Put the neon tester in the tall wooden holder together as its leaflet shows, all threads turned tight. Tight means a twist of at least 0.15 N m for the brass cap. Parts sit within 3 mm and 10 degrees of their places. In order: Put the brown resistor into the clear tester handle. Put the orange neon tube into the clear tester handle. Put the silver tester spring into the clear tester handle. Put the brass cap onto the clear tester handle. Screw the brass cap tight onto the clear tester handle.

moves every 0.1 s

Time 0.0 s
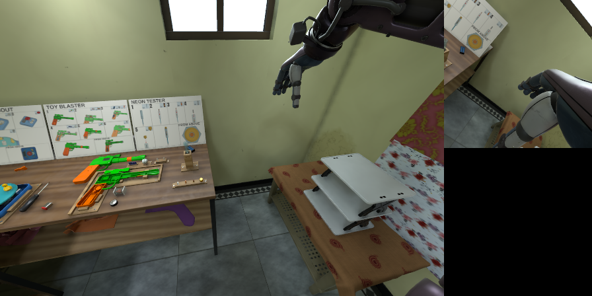C537 R541535343500600500483500599080t513490603i518589604m503590605r489590602l476588586e588510271

R499500499
B504501498
B514505494
B527511488
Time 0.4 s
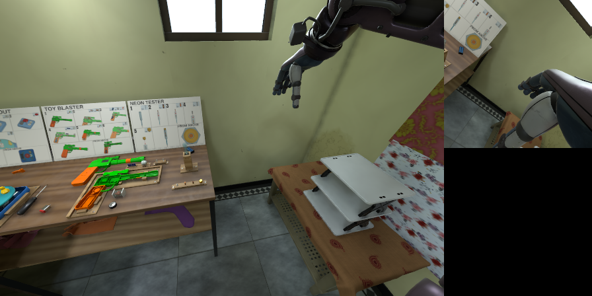C537 R541534343500600500483500599080t513490603i518589604m503590605r489590602l476588586e587511272

B540515483
R495501505 B550518479
B557520476
B559521474
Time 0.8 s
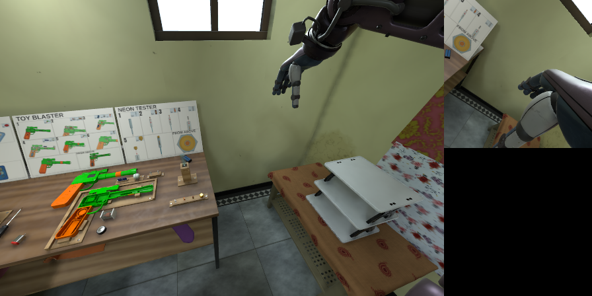C537 R541535343500600500483500599080t513490603i518589604m503590605r489590602l476588586e589510269

B557521475
B552519477
B543515482
B532511486
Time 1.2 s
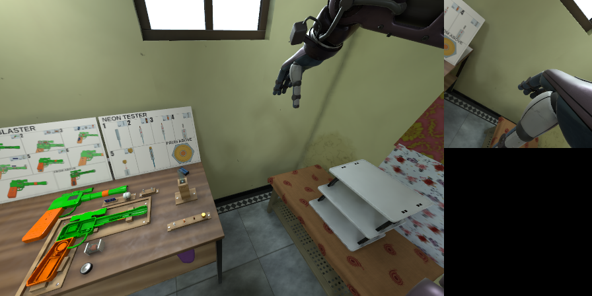C537 R542535343500600500483500599080t513490603i518589604m503590605r489590602l476588586e589510269

B517507492
hold
hold
hold
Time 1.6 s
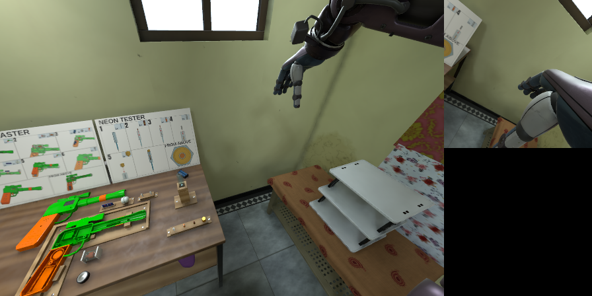C537 R542534343500600500483500599080t513490603i518589604m503590605r489590602l476588586e588510271

hold
hold
hold
hold
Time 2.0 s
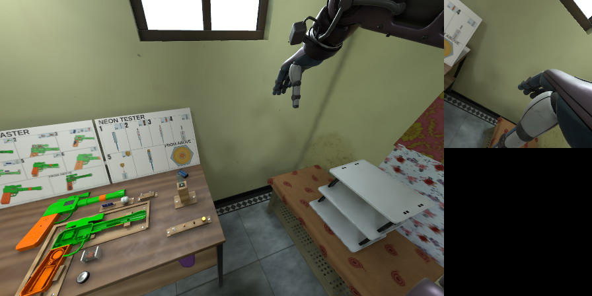C537 R541535343500600500483500599080t513490603i518589604m503590605r489590602l476588586e588510271

hold
Rm500499500
Ri498500500m500487500r500493501l500499501
Ri497500500m500460488r500468497l501483506
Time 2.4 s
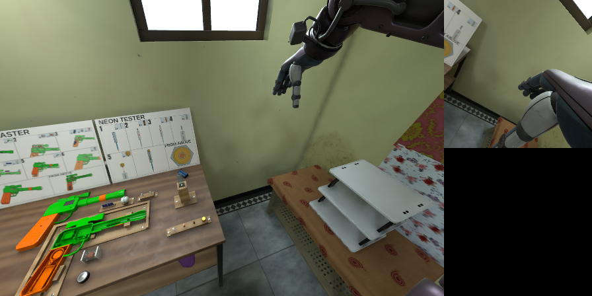C537 R541535343500600500483500599080t513490603i517589604m503581605r489585603l476587586e588510271

Ri496500500m501454471r501447475l505456499
Ri497500500m502464460r502455458l506447476
Rm502485469r501477462l504465460
Ri499500500r501495479
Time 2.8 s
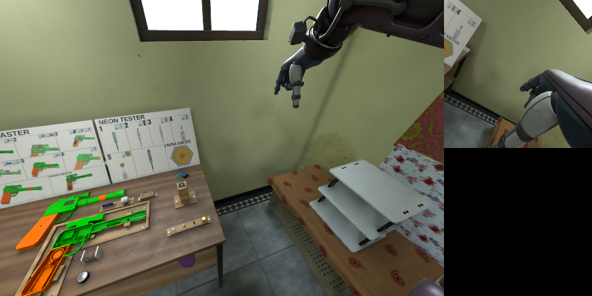C537 R541535343500600500483500599061t513490603i513589604m505537565r491534562l482532559e588510271

Rr500499494l500500485
Rr500500498l501500498
R498500499r500501496l500500498
R495501499499500502500
R489503498497501505500l500500498
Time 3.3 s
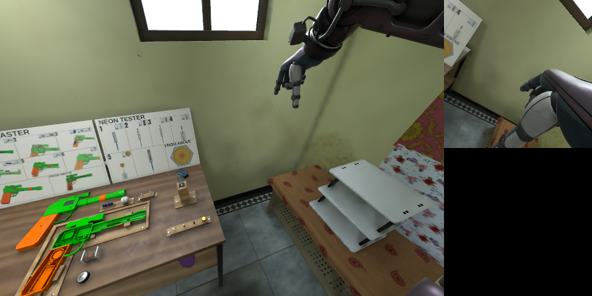C537 R541535343499600499483500599061t513489603i513589604m505537563r491534556l482533551e588510271

R482506497495503510500
R474509495492504515500
R467511492488505519500e500510513
R461511489484507522500e499513516
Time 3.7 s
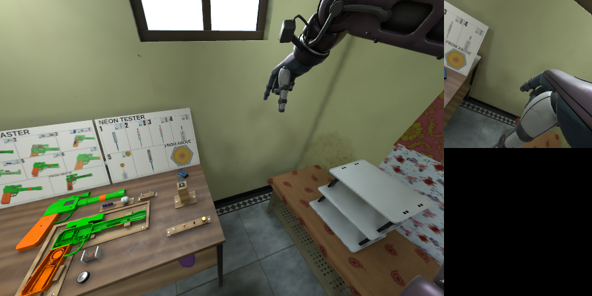C537 R534537342485599492487506599061t513489603i513589604m505537563r491534556l482532550e587512274

R457510487481509525500e499515518
R452509484476511528500e498517519
R450506481470512531500e498519520
R450503478464514532500e498522521
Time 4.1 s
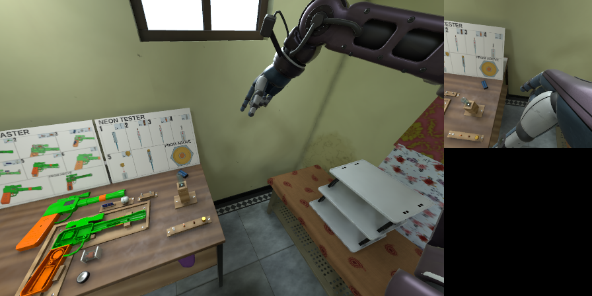C537 R514541335447579468493534594061t513489603i513589604m505537563r491534556l482532550e586518282

R452497476458516532500e499526522
R455492474452517531500e499529522
R460487475445517530500e500532521
R467482477439516527500e500535520
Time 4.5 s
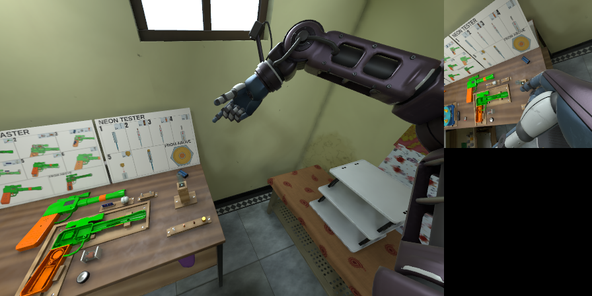C537 R496537325416525451488579561061t513489603i513589604m505537563r491534556l482532550e585527290

R475478481432514524500e500538518
R484475486428510521500e500541516
R493473491423506518500e501542513
R502472496420501515500e502543510
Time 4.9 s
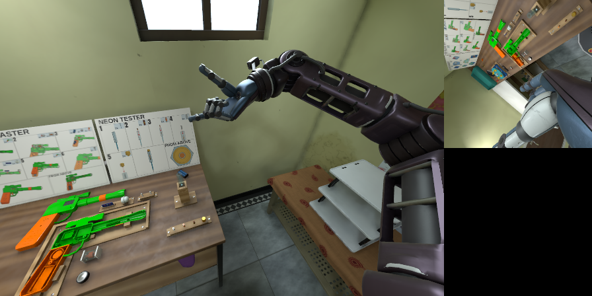C537 R488525320411462473467592479061t513489603i513589604m505537563r491534556l482532550e585541296

R511473501417495512500e503546507
R517476508416490512500e503546504
R515479520414491513500
R506490533417497512500e503534498
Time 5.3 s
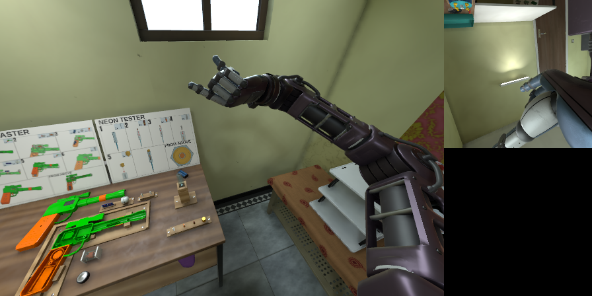C537 R494515325419446523462517409061t513489603i513589604m505537563r491534556l482532550e586557297

R496506541420501508500e503527497
R491524542422502504500
R490541537424500501500
R490554527426499498500
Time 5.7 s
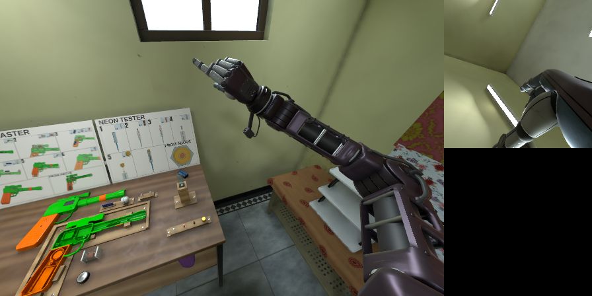C537 R492523341422488561463429440061t513489603i513589604m505537563r491534556l482532550e587566296

R489565515428498495500
R489570502432497493500
R489573490435497491500e504515494
R491570478439496490500e503515494
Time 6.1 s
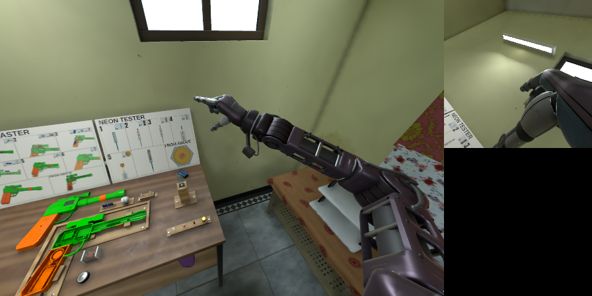C537 R488551344422545542458411517061t513489603i513589604m505537563r491534556l482532550e589572294

R494566468444496488500e503512494
R497559462449496487500e504508494
R500552459455495487500e503507495
R502544458460495487500e502507496
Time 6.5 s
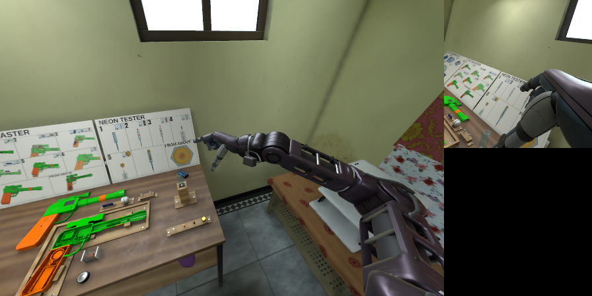C537 R487575329430571496444449565061t513489603i513589604m505537563r491534556l482532550e590577292

R504536459466495487500e503506496
R505528462471496488500e501505497
R505522468477496490500e501504497
R505516474482497492500e501505497
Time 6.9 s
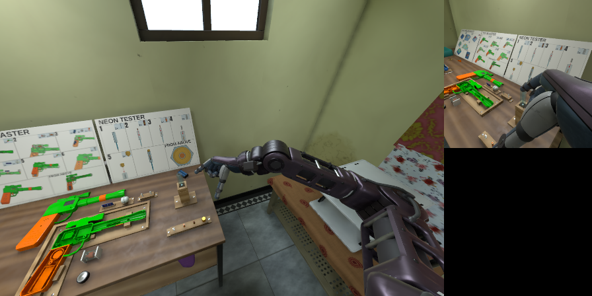C537 R490587314442572463436487575061t513489603i513589604m505537563r491534556l482532550e590579290

R504511481487497494500
R502506488493498496500
R500502495497499498500
hold
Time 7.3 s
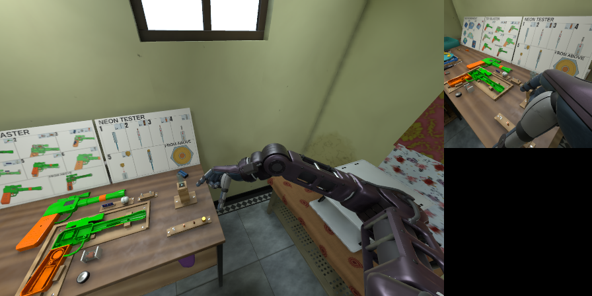C537 R491590308447570453433500574061t513489603i513589604m505537563r491534556l482532550e591580290

hold
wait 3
R498499499
hold
hold
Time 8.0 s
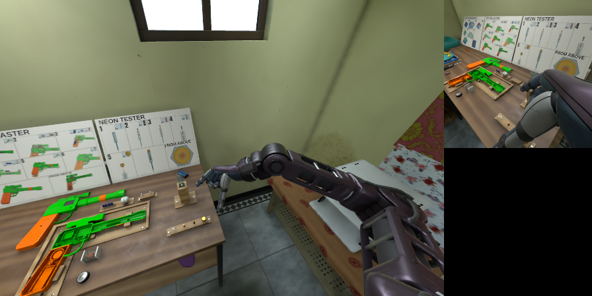C537 R491590309447570453433500574061t513489603i513589604m505537563r491534556l482532550e590580290

hold
R497509501t500505501i500495501
R495518504t500512501i500489501
R493524505t500513501i500488501
R493524505t500512500i500487500
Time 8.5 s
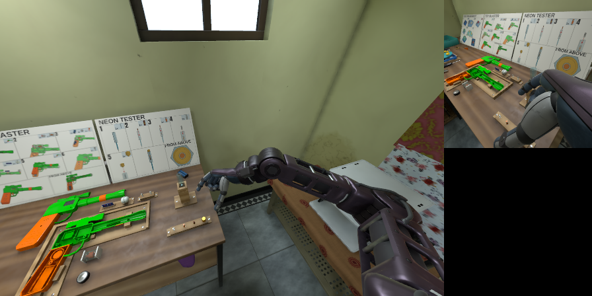C537 R490596310447570452433500574045t513500605i513578605m505537563r491534556l482532550e589583290

R493524505t500512500i500487500
R493524505t500513500i500488500
R493524506t500512500i500488500
R493524505t500510500i500488500
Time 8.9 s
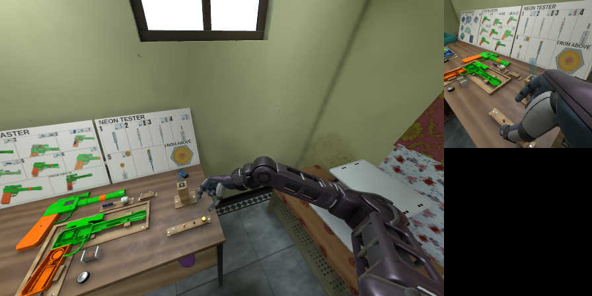C537 R487605312447570452433500574023t513514605i513563605m505537563r491534556l482532550e587587290

R494524505501501499500t500508500i500489500
R493524505t500509500i500495500
R493524505t500503500i500497500
R493524505t500504500
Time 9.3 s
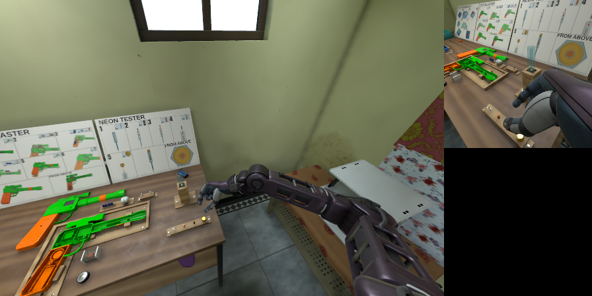C537 R485614314447571453434500575009t513524605i513554605m505537563r491534556l482532550e584592290

R493524505t500506498i501492498m500500499
R494524505t500501500i500499500
R493524505t500501500
R494523505t500499501
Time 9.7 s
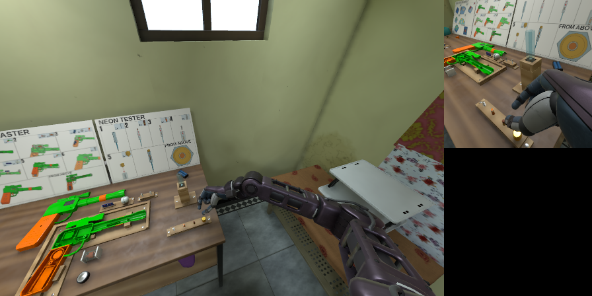C537 R483623317447571453434500575005t513526604i513551605m506537562r491534556l482532550e581596289

R494520505m500500501
R495516503
R497509502
R498504500
